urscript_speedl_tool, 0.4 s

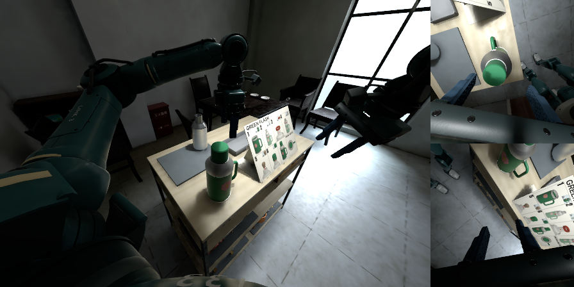R 299 219 306, -24 93 28, -28 -34 90, 48. L 42 222 414, 0 100 0, 20 0 -98, 92. Base. Head 33 35. Camera 1446, 0 58 82, 100 0 0

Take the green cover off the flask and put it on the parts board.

speedl(in_tool([0.043, 0.040, 0.157, -0.29, 0.18, 0.62]), a=5) # right
rq_move(143) # right
speedl(in_tool([-0.032, -0.025, 0.084, 0.02, 0.01, 0.73]), a=5) # left
rq_move(42) # left
set_base([0.000, 0.000, 0.000])
set_head([0.00, 0.00])
